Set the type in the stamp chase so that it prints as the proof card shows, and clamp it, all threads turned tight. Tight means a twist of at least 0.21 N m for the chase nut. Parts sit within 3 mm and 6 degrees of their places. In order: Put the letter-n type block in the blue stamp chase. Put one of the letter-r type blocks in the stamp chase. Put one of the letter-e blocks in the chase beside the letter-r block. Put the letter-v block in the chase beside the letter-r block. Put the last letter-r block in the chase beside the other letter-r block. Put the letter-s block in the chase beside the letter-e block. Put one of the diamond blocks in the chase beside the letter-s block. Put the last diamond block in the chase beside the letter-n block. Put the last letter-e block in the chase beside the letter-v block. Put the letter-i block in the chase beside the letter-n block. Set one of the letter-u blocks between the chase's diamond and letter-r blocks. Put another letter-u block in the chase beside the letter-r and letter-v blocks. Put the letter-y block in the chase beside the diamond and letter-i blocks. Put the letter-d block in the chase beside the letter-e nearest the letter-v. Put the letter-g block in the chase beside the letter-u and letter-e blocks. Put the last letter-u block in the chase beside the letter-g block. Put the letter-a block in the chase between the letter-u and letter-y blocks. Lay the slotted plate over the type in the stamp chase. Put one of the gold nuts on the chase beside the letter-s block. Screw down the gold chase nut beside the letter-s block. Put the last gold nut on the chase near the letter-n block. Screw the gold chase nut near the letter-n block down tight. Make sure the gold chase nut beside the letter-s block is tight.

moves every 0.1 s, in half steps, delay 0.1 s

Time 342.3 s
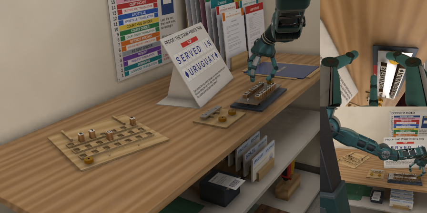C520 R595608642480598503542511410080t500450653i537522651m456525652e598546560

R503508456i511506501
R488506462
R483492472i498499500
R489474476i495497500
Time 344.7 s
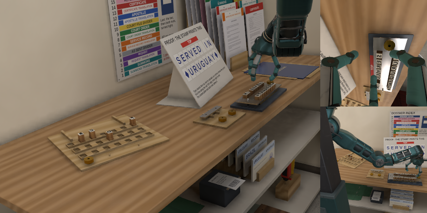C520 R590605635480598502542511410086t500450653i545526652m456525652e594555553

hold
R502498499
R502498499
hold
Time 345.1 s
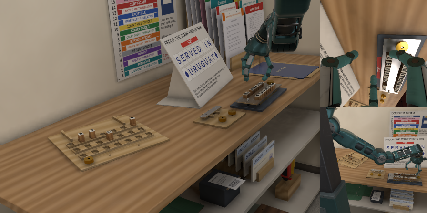C520 R586606638480598502542510410085t500450653i544526652m456525652e592553556

hold
hold
R503514501
R505524502
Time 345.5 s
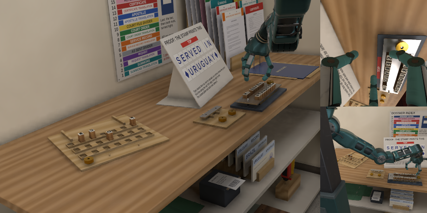C520 R586606638480598502542510410085t500450653i544526652m456525652e592553556

R511520511
R518506521
R529502521
R535502515
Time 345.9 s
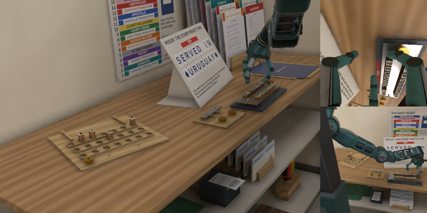C520 R587609640480598502542510410082t500450653i540523652m456525652e594549558

R537502501i506503501
R536502487i507504501
R526504471i509505501
R511506460i510506501
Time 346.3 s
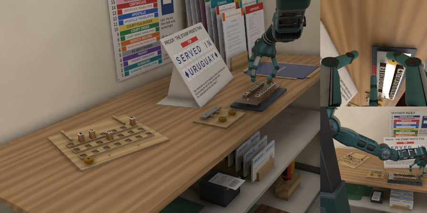C520 R594608642480598503542511410080t500450653i538522652m456525652e598545560

R495508457i508505500
R482504464i503502500
R484484474i499499500
R485470482i497498500
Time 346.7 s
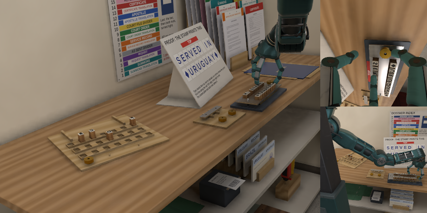C520 R595609635480598503542511410089t500449653i550529652m456525652e597554553

R467478510i495497500
R445498535
R455506534
hold
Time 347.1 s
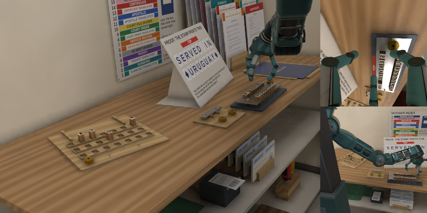C520 R588605636480598502542510410086t500450653i545526653m456525652e593554554

hold
hold
R501500497
hold
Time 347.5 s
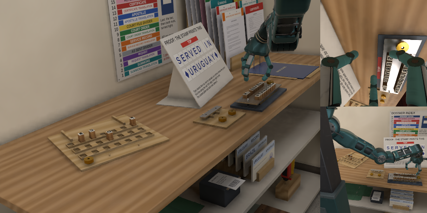C520 R586606638480598502542510410085t500450653i545526653m456525652e592553556

hold
R500502500
hold
hold
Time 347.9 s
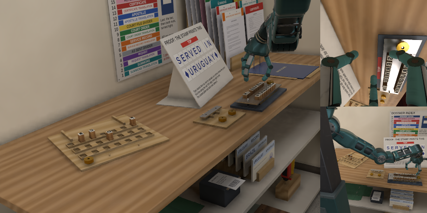C520 R585606638480598502542510410085t500450653i545526653m456525652e592553556

R500500500
hold
R500506500
R504518499
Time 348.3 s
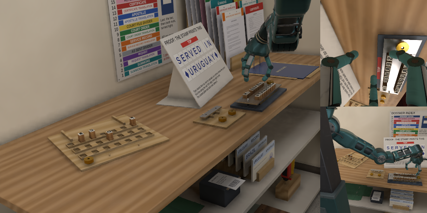C520 R586606638480598502542510410085t500450653i545526653m456525652e592553556

R510522503
R518512515
R525504521
R534502522
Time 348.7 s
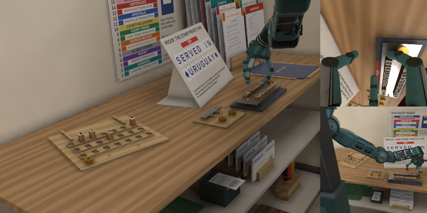C520 R588609640480598502542510410081t500450653i539523652m456525652e593550557

R538502511i506504501
R538504494i509505501
R532504477i510506501
R520506463i513507501
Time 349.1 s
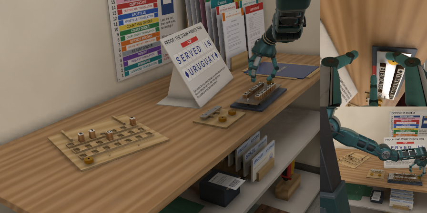C520 R594609642480598503542511410079t500449653i536521652m456525652e597545561

R512500457i513508501
R511480466i508505500
R512468487i499500500
R509482495i495497500
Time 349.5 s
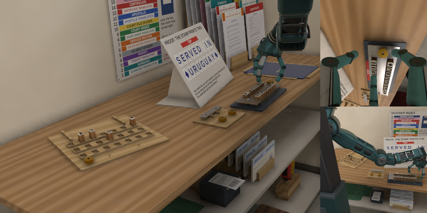C520 R598605635480598503542511410089t500449653i550529653m456525652e599553554

hold
Ri496498500
hold
hold
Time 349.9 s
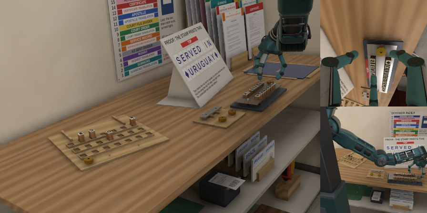C520 R598605635480598502542510410085t500450653i545526653m456525652e599553554

hold
R499498503
hold
hold
hold
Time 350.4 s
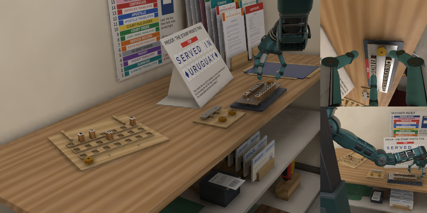C520 R598604635480598502542510410085t500450653i544526653m456525652e599552554

R490482491500498500500t500506500i495497500m505497500
R477468479t500511500i490494500m510494501
R452472456502494499500t500512500i490494500m510494500
R429484435501490497500t500512500i489494500m510494500
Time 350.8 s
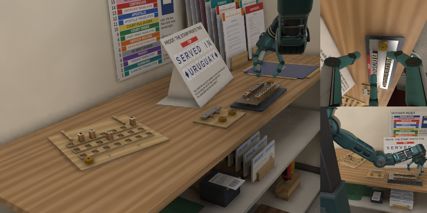C520 R595600632480598502543511410071t500457653i538522653m462522653e598555553

R414496423501486497500t500512500i489494500m511494500
R411502422501484497500t500504499i495497499m505497499
R414504423501482497500t500512496i485491495m515491495
R414504423501482497500t500502500i497498500m503498500
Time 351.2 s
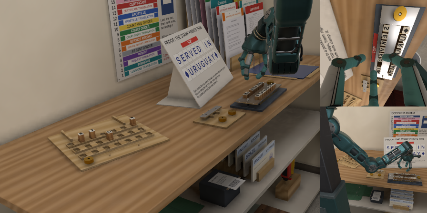C520 R577599617482598502552511415047t500468652i528516652m473516652e589567541

R414506423502480499500t500507498i491495497m508495497
R413506421502480499500t500497502i503502502m496502502
R414504423501478497500
R414504423501478497500
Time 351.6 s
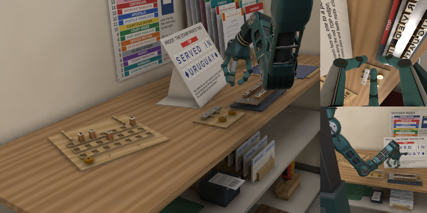C520 R557600600484599502565512425038t500472652i523513652m477513651e579576527

R414504423501478497500m498501501
R416504423503476497500
R416504423503474497500
R416504423501474497500
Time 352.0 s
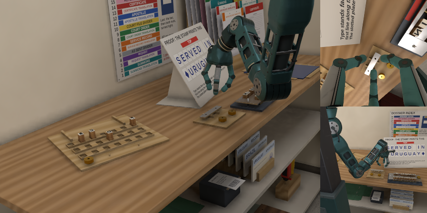C520 R541601586487599502576511435041t500471653i524514652m475514652e575579519

R414504425501476497500
R414506425500476496500
R414504425501474497500
R416504423501474497500
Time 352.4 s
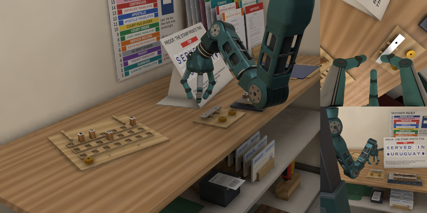C520 R523602570490599501586509450041t500471653i524514652m475514652e570581512

R416504424501474497500
R414504423501474497500
R414504423501474497500
R414504423501474497500
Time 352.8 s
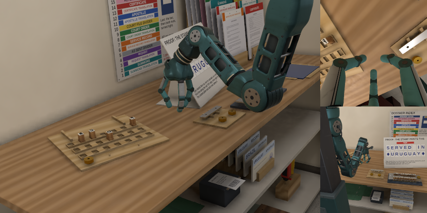C520 R505603555492600501594507468041t500471653i524514652m475514652e565581508

R414502425501476497500
R416502424501476497500
R416504424501476497500
R416504423499478498500
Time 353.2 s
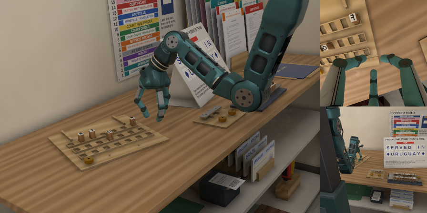C520 R487604539495600501599505485041t500471653i524514652m475514652e557580506

R414504423499480498500
R414502423499480498500
R414504425499480498500
R416504423499482498500
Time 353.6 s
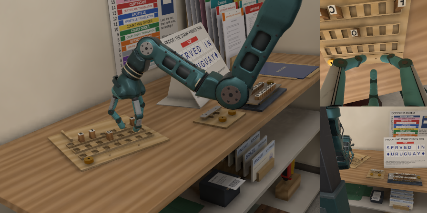C520 R468605524498600501600502500041t500471653i524514652m475514652e545576504

R416504423499484498500
R416504424500484500500
R424506432500486500500
R436508443498490501500
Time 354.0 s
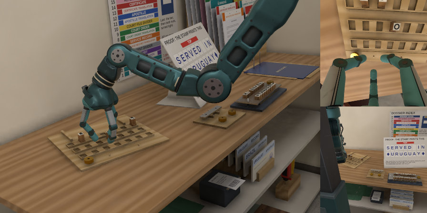C520 R450606508500600501599500512041t500471653i524514652m475514652e532569500

R452514456498494501500
R465516470499496503500
R482512485
R494504496501498502500
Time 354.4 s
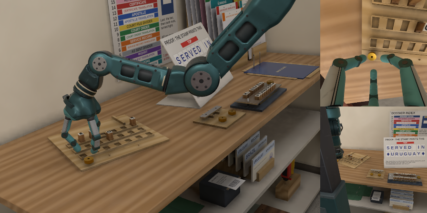C520 R441609500500600500599500517041t500471653i524514652m475514652e523563496

hold
R500500500500500500500
hold
hold
R498510501
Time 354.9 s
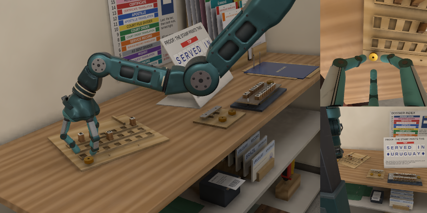C520 R440609500500600500599500517041t500471653i524514652m475514652e523562496

R498520501
R498528501
R498530501
R500528500
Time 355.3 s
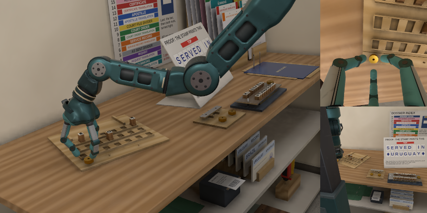C520 R440612500500600500599500517041t500471653i524514652m475514652e523562496

R500522500
R500514500
R500508500
hold
